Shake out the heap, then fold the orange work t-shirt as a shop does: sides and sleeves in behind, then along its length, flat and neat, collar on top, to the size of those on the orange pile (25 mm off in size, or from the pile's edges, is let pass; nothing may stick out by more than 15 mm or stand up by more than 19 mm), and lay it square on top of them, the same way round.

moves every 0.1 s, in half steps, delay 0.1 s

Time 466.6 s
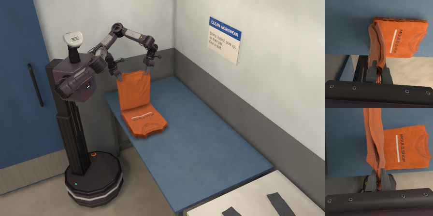C536 R419776718530594517546502411008e401698633 L466776742473594477545492411008e413699783

R510514475e503506481 L510514477
R508514475 L509514477
R508514475 L508514475
R508514475 L508514475
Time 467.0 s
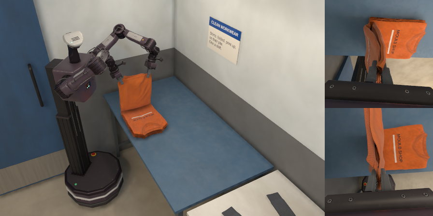C536 R422779713530594517546502411008e401698628 L469780737473593477545492411008e417701780

R508514475 L508514475
R510514475 L508514475
R508516475 L508516475
R508516475 L508516475
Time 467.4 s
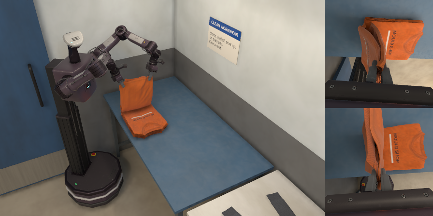C536 R425783707530594517546502411008e402700624 L471783731473593477545492411008e420703777

R509516477e509522479 L508516475
R509516477e509524479 L509516477
R509518477 L509516477
R507518478 L507516478
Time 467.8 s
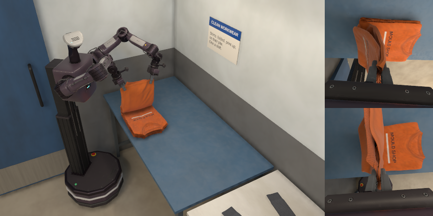C536 R427787702530594517546502411008e403704619 L474787726473594477545492411008e423705773

R508516475 L507516478
R508516475502500501500 L507518478
R507518478 L507518478
R507518478 L507516478
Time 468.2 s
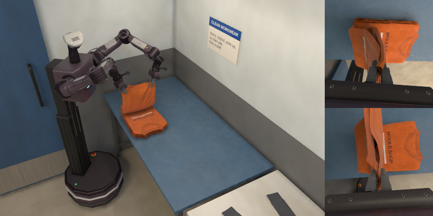C536 R430791697529594518546503411008e404706614 L476792721473593477545492411008e427707770

R507514480 L507514480
R506512482 L506512482
R503510487 L502510485
R501506489 L499506490
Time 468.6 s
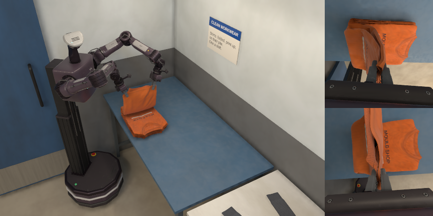C536 R432795693529594518546503411008e404709610 L479795717473593477545492411008e429710766

hold
hold
hold
hold
